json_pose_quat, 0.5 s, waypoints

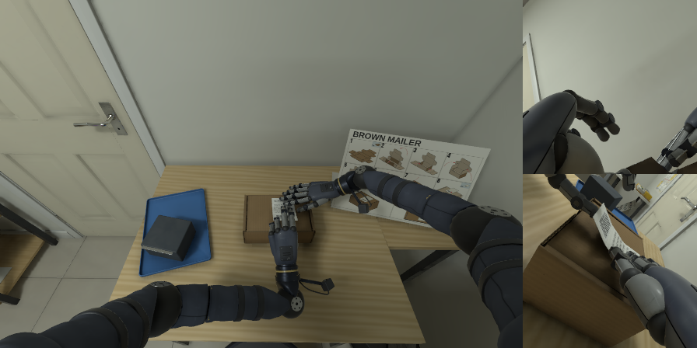R 563 -171 46, 2 24 -97, 3 97 24, 31, tips 56 104 75, 26 144 97, 5 155 100, -18 145 97, -40 123 86. L 476 -76 141, 97 2 -25, -25 -8 -97, 40, tips 15 -15 124, 24 -70 125, 6 -70 125, -10 -40 63, -22 -39 57. Base. Head 0 48. Camera 128 -1 717, 67 0 -74, 0 -100 0
{"right": {"position": [0.563, -0.171, 0.046], "rotation": [0.006, 0.016, 0.993, 0.121], "gripper": 0.031, "thumb": [0.056, 0.104, 0.075], "index": [0.026, 0.144, 0.097], "middle": [0.005, 0.155, 0.100], "ring": [-0.018, 0.145, 0.097], "little": [-0.040, 0.123, 0.086]}, "left": {"position": [0.476, -0.076, 0.141], "rotation": [0.420, -0.585, 0.531, -0.447], "gripper": 0.040, "thumb": [0.015, -0.015, 0.124], "index": [0.024, -0.070, 0.125], "middle": [0.006, -0.070, 0.125], "ring": [-0.010, -0.040, 0.063], "little": [-0.022, -0.039, 0.057]}, "base": [0.000, 0.000, 0.000], "head": [-0.002, 0.836]}

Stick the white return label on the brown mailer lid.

{"right": {"position": [0.541, -0.159, 0.051], "rotation": [0.002, 0.016, 0.988, 0.153], "gripper": 0.024, "index": [0.027, 0.144, 0.096], "middle": [0.004, 0.144, 0.111], "ring": [-0.017, 0.142, 0.100], "little": [-0.040, 0.123, 0.085]}, "left": {"position": [0.429, -0.019, 0.166], "rotation": [0.333, -0.591, 0.598, -0.427], "gripper": 0.032, "thumb": [0.015, -0.023, 0.124], "index": [0.024, -0.069, 0.126], "ring": [-0.010, -0.040, 0.065], "little": [-0.021, -0.039, 0.059]}, "head": [-0.004, 0.838]}
